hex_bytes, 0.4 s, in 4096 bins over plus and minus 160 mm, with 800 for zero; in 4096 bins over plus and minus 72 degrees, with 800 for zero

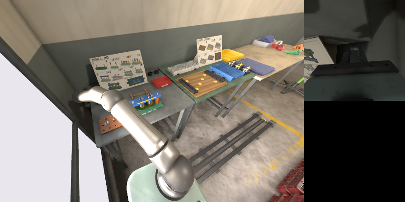R -501 553 665, -17 47 87, -98 0 -19, 24. Base. Head -22 46. Camera 599, 0 72 69, 100 0 0

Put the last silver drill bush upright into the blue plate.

9035465568B4911945CF3800800800800800
